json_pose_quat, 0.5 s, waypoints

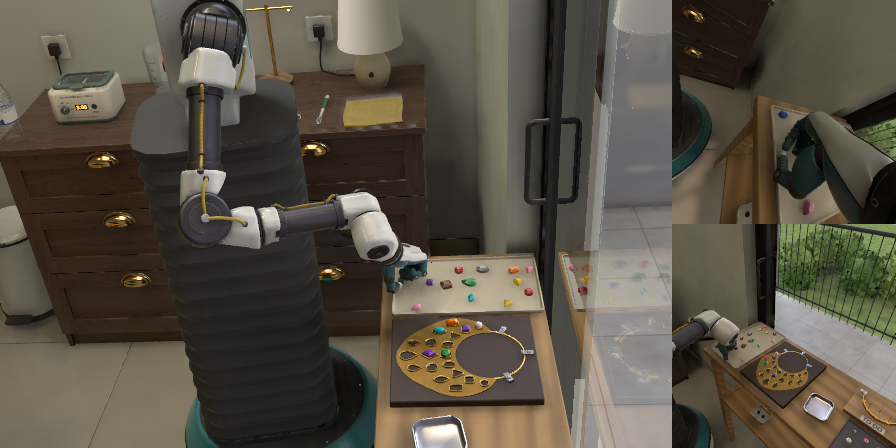R 312 -312 4, 0 0 -100, 64 77 0, 1, tips 17 34 107, 18 57 108, 6 44 74, -10 40 66, -21 39 59. Base. Camera 147 -1714 1086, 3 84 -54, 99 -10 -10
{"arm": {"position": [0.312, -0.312, 0.004], "rotation": [0.001, 0.339, 0.941, -0.001], "gripper": 0.001, "thumb": [0.017, 0.034, 0.107], "index": [0.018, 0.057, 0.108], "middle": [0.006, 0.044, 0.074], "ring": [-0.010, 0.040, 0.066], "little": [-0.021, 0.039, 0.059]}, "base": [0.000, 0.000, 0.000]}

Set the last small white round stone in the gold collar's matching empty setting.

{"arm": {"position": [0.322, -0.345, 0.030], "rotation": [0.001, 0.399, 0.917, -0.001], "gripper": 0.000, "thumb": [0.018, 0.038, 0.104], "index": [0.020, 0.053, 0.106], "middle": [0.006, 0.044, 0.068], "ring": [-0.010, 0.040, 0.060], "little": [-0.020, 0.039, 0.054]}}
